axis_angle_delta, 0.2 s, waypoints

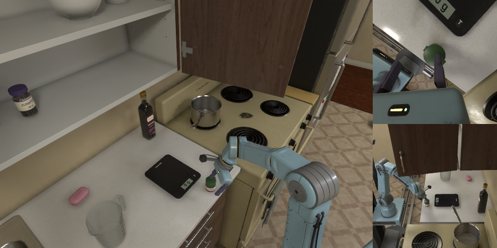R 461 -107 990, 33 29 -90, 77 -63 8, 72. Camera 142 453 1809, 49 -60 -64, -78 -63 -1

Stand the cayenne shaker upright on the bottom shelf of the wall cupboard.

position: 0.4 -0.2 0.5; rotation: 0.75 -0.61 -0.24 8.4
